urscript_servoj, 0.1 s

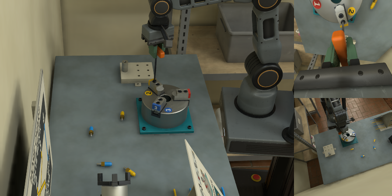R joints -10 4 96 0 79 -111, 452 68 240, 0 0 -100, 86 51 0, 17. Torso joints 442. Base. Camera 469 1470 1162, 0 -78 -63, -100 -4 5
servoj([-0.1721, 0.0781, 1.6811, -0.0036, 1.3848, -1.9293])
rq_move(208)
set_torso([0.442])
set_base([0.000, 0.000, 0.0000])

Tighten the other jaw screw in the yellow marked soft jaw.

servoj([-0.1726, 0.0763, 1.6833, -0.0044, 1.3821, -2.4520])
rq_move(254)
set_base([0.000, 0.000, 0.0003])
